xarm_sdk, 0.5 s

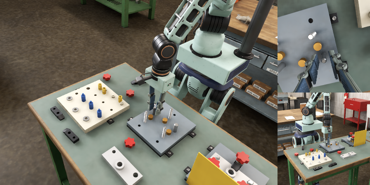R 391 36 921, 0 0 -100, -1 -100 0, 28. Base. Camera 907 434 1543, -55 -53 -65, -73 68 7
arm.set_servo_cartesian([391.0, 35.7, 920.8, -180.0, 0.2, -0.4])
arm.set_gripper_position(170)
base.move(0.0, 0.0, 0.0)

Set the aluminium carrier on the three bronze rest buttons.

arm.set_servo_cartesian([393.6, 37.0, 949.5, -180.0, 0.2, -0.7])
base.move(-0.1, 0.0, 0.0)
